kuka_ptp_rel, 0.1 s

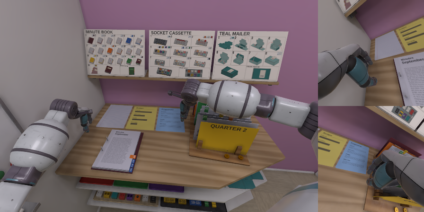R joints 67 69 -64 106 48 -81 85, 669 -465 201, -2 13 -99, 69 -72 -11, 14, tips 22 40 153, 34 75 154, 9 75 154. L joints 60 14 -37 72 25 -69 19, 896 65 157, 6 -2 -100, -98 20 -6, 52, tips 21 -22 153, 30 -94 154, 6 -94 154. Torso joints 556. Base. Head -26 34. Camera 125 -39 735, 75 -36 -56, -44 -90 0

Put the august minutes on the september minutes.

R: PTP_REL {A1 -0.31, A2 1.51, A3 -0.03, A4 0.87, A5 -1.17, A6 1.45, A7 -2.06}
R: GRIP(15.2)
L: GRIP(52.0)
